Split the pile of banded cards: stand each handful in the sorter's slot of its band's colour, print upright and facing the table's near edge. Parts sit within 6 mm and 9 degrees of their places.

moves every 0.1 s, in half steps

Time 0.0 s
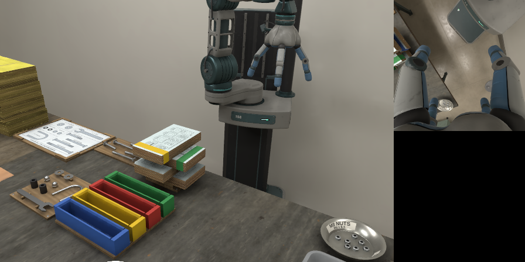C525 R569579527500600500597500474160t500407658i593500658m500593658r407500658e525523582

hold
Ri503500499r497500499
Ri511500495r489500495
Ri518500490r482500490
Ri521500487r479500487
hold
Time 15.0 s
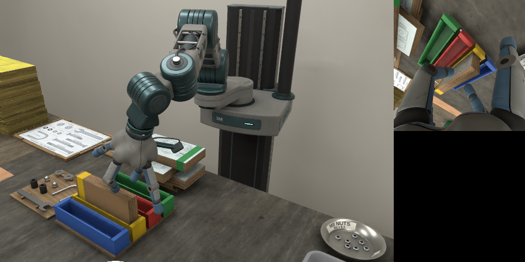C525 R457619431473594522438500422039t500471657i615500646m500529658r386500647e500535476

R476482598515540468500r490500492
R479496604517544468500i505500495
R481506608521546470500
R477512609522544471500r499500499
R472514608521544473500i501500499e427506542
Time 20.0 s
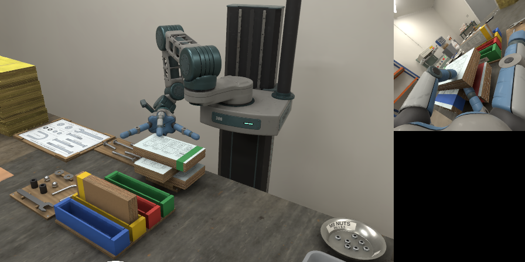C525 R470631511501506400497600506027t500480658i624500638m500526658r376500638e476562596

R500496500t500512492i496500503m500476488r503500503
Rt500519487i493500506m500464479r506500505
Rt500521487m500464478r507500506
Ri493500505m500466479r507500506
Ri493500505r507500505
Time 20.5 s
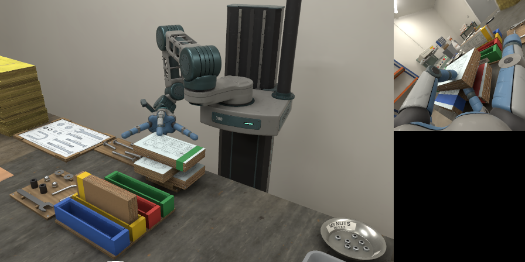C525 R470630511501506400497600506023t500481656i618500644m500523657r383500644e476562596

Ri493500505r507500505
Ri493500505r507500505
R500490500i493500505r507500505
R500472500500498500500i493500504r507500505
R506456500503486505500i493500504r505500503
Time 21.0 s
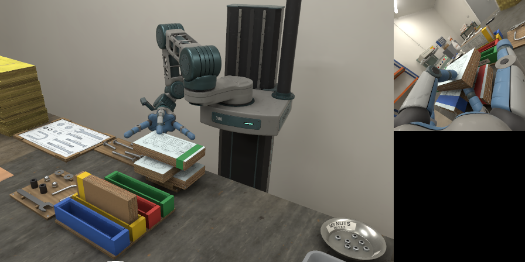C525 R470628511502507400497600506023t500481656i607500651m500523657r393500651e476559595

R513450500507472514500i492500504r501500500
R518454497510460519500i492500504r498500499
R522462496510454522500r501500500
R524468494510452522500r503500502
R525474495510454522500m500466479r501500501e491448416
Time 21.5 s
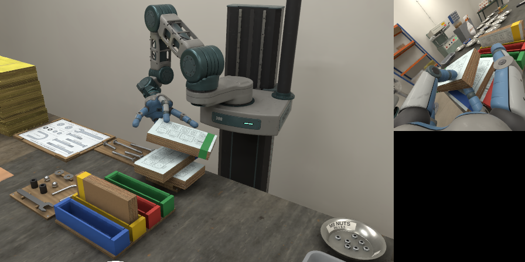C525 R476617511534519408477597512023t500481656i598500655m500523657r395500653e468540578

R526476494509454523500r502500501
R528480492510452525500r500500499
R526482491512452523500r498500499
R526484491512454523500r501500500
R525486490510454525500r503500502
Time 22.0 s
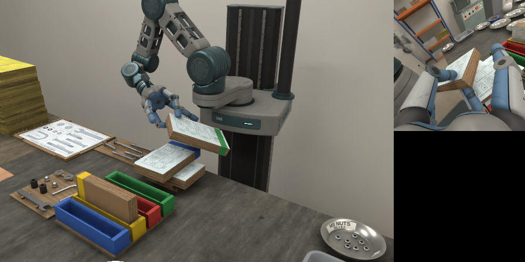C525 R484612510563539433452587506023t500481656i598500656m500523657r395500652e471527554

R523488491509454526500r501500500
R522488490510454525500r502500501
R522486490510456525500
R520484489511456528500r503500501
R516480487512454529500
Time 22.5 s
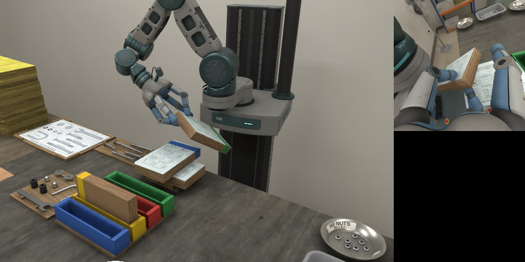C525 R490609508571561466432573489023t500481656i598500656m500523657r398500654e486517533

R512476486513454527500
R507470485515456526500r503500501
R499460480518460528500
R491446471521462531500
R486436461522468532500
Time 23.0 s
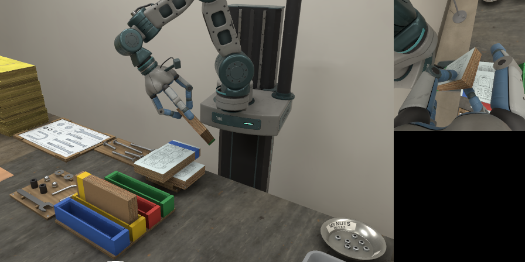C525 R490600504558581503423556471023t500481656i598500656m500523657r402500655e510510518

R482432450521476531500e576492468
R483434440514484530500e562494474
R487444433505488531500e546492487
R486456430498490533500
R484468430491490535500
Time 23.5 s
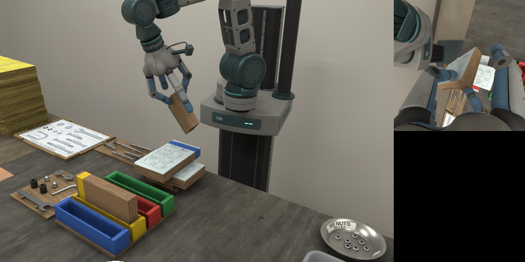C525 R485585489530593519414535463023t500481656i598500656m500523657r402500655e525508513

R480480425487486539500
R474492422485478542500
R468506424489474543500
R466520426496470544500
R471536427506466542500
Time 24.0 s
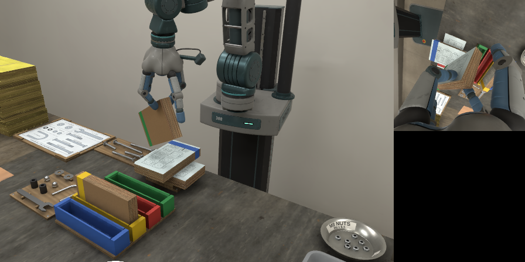C525 R477584469491599511417499444023t500481656i598500656m500523657r402500655e530507512

R479550429517466538500
R488560437527468536500
R499568443532470533500
R506576453532472530500
R509580465529478525500
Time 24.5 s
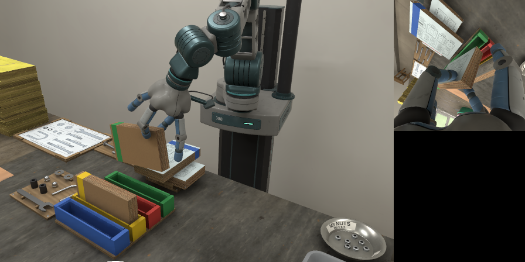C525 R473597454460589524436492423023t500481656i597500656m500523657r402500655e531515489

R507574480522486517500t500520489m500465478
R504560490513494509500
R500540497505498504500
hold
hold
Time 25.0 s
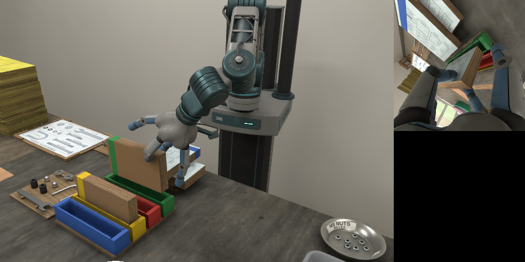C525 R474612450449580531444497417023t500481656i597500656m500523657r402500655e532522478

hold
R502512501502498504500
R503524500503498508500
R504528498
R501526498
